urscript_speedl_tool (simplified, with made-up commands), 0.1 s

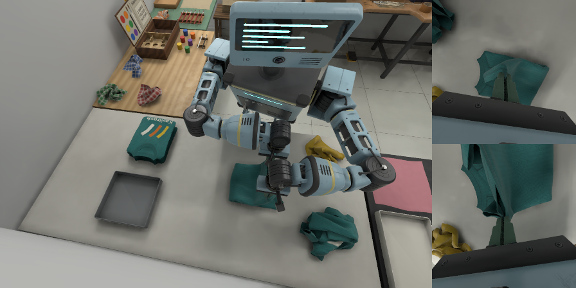R 201 816 404, 0 100 -1, -98 0 20, 4. L 177 819 259, -1 100 0, -98 -1 18, 4. Base. Camera 1741, -3 86 52, 100 3 0

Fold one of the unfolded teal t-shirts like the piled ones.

right: speedl(in_tool([-0.008, 0.118, -0.092, 0.00, 0.00, 0.00]), a=5)
right: rq_move(250)
left: speedl(in_tool([-0.005, 0.125, -0.101, 0.00, 0.00, 0.00]), a=5)
left: rq_move(255)
set_base([0.000, 0.000, 0.00])
